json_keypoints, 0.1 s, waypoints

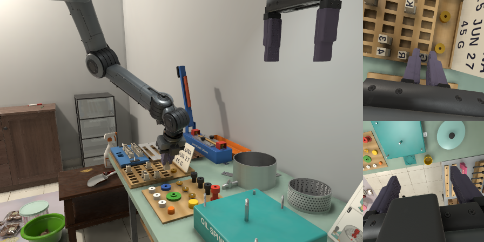R 339 -413 460, 0 0 -100, 0 -100 0, 94. L 317 136 79, 0 50 -87, 100 0 0, 16. Base. Camera -26 -740 455, 41 88 -23, 90 -43 -2
{"right": {"points": [339.4, -412.7, 579.8, 339.4, -355.5, 459.8, 339.5, -469.5, 459.7]}, "left": {"points": [316.9, 76.2, 183.6, 335.2, 135.7, 79.4, 299.3, 135.9, 79.4]}, "base": [0.0, 0.0, 0.000]}

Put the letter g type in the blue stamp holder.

{"left": {"points": [310.9, 91.0, 203.1, 326.6, 151.3, 99.4, 296.7, 151.6, 99.4]}, "base": [0.1, -0.4, 0.000]}
